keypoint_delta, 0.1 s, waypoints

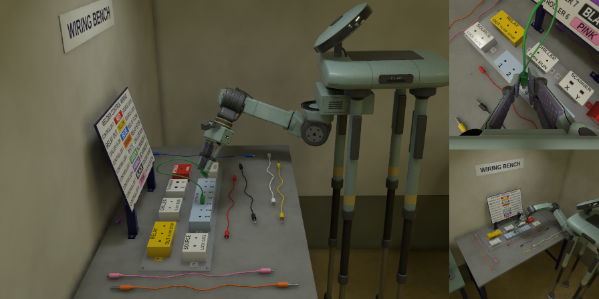R -89 702 1600, -41 83 -37, -67 0 74, 14. Base. Camera 877, -1 37 93, 100 3 0

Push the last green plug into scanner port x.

R435529611512460446522460414 B499500500
